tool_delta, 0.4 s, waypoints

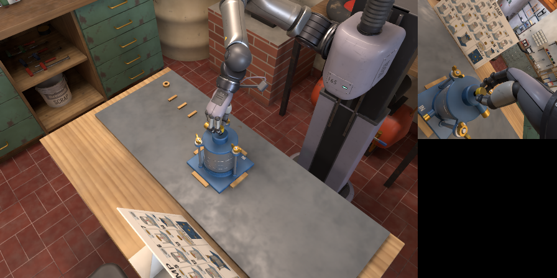R 13 688 591, 0 100 0, -60 0 -80, 14, tips 14 25 104, 20 52 105, 5 52 105, -8 36 47. Base. Camera 1755, -2 78 62, 100 3 0

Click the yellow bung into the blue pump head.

R499501508500500500486t501518494i499493498m500490495r500499501 B500500500
